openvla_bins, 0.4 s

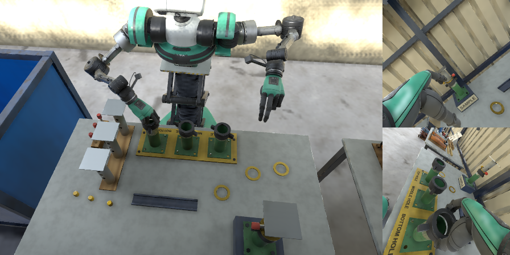R -195 -30 1090, 2 59 81, 87 39 -30, 67, tips 16 5 125, 24 88 126, 6 86 125, -10 43 56, -22 41 51. L 265 -56 877, -10 89 44, 21 -41 89, 95, tips 15 8 124, 23 -102 126, 6 -102 125, -10 -40 66, -22 -39 59. Base. Camera 1074, -1 -58 -81

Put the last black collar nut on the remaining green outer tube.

128 135 138 128 128 128 139 128 128 128 128 128 128 128 128 128 128 128 128 128 128 128 128 128 128 128 128 128 251 128 128 128 128 128 128 128 128 128 128 128 128 128 128 128 128 128 128
